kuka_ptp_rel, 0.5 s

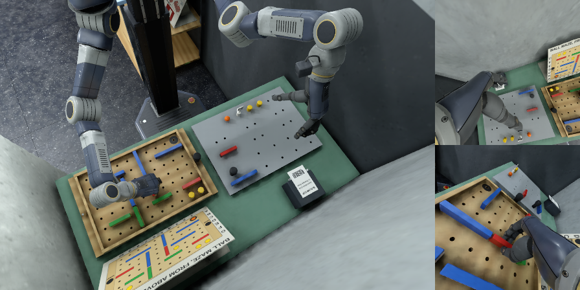R joints 44 55 -52 43 79 -94 -102, 525 -311 45, -1 4 -100, -1 100 4, 9, tips 14 34 124, 23 58 125, 5 57 126, -10 43 56, -22 42 51. L joints -16 107 45 26 -44 -105 14, 648 96 464, -30 -29 -91, -93 -13 34, 96, tips 15 12 123, 21 -106 124, 4 -106 125, -13 -107 122, -28 -104 102. Torso joints 620. Base. Camera 808 -269 1035, -29 26 -92, 50 86 8

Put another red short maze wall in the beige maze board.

R: PTP_REL {A1 -0.04, A2 0.02, A3 0.07, A4 -0.18, A5 -0.05, A6 -0.01, A7 -0.14}
R: GRIP(15.2)
R: SET_thumb({thumb_x -1.0, thumb_y -22.2, thumb_z 6.5})
R: SET_index({index_x 1.2, index_y 12.4, index_z 3.4})
R: SET_middle({middle_x 0.3, middle_y 13.4, middle_z 4.6})
L: PTP_REL {A1 0.02, A2 0.02, A3 0.01, A4 -0.08, A5 0.01, A6 0.03, A7 0.03}
